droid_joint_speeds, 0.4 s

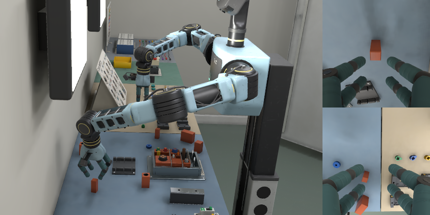R joints 110 80 -122 124 -94 78 -47, 379 -321 1051, 0 0 -100, 0 -100 0, 37, tips 19 -27 131, 19 27 131, -19 27 131, -19 -27 131. L joints 83 31 -109 64 -69 63 9, 549 172 955, -8 -24 -97, 95 -30 0, 32, tips 19 24 131, 19 -24 131, -19 -24 131, -19 24 131. Torso joints 841. Base. Camera 436 1490 1722, -8 -93 -36, -100 6 6

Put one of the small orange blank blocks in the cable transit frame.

[0.00, 0.00, 0.00, 0.00, 0.00, 0.00, 0.00, 0.67, 0.000, 0.000, 0.000, 0.000, 0.000, 0.000, 0.000, 0.000, 0.000, 0.000, 0.000, 0.000, -0.10, -0.06, 0.00, -0.11, 0.00, -0.06, -0.07, 0.88, 0.000, -0.029, -0.001, 0.000, 0.030, -0.001, 0.000, 0.030, -0.001, 0.000, -0.029, 0.001, 0.000, 0.000, 0.000, 0.000]
